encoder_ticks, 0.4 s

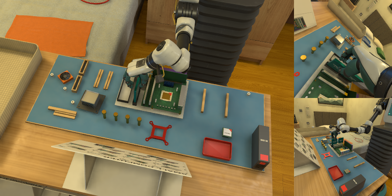R joints 35 -4 67 -41 -97 79, 545 -306 116, -1 -1 -100, 10 -99 1, 22, tips 15 28 124, 24 65 126, 6 65 125, -10 41 64, -22 40 58. Torso joints 454. Base. Camera 1259 -161 1113, -55 -7 -83, -20 98 5
2444,2006,2808,1581,945,2946,22,15,28,124,24,65,126,6,65,125,-10,41,64,-22,40,58,454,0,0,2048

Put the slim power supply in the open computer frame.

2459,2006,2839,1577,910,2917,22,15,27,124,24,65,126,6,65,125,-10,40,66,-22,40,58,454,0,0,2048
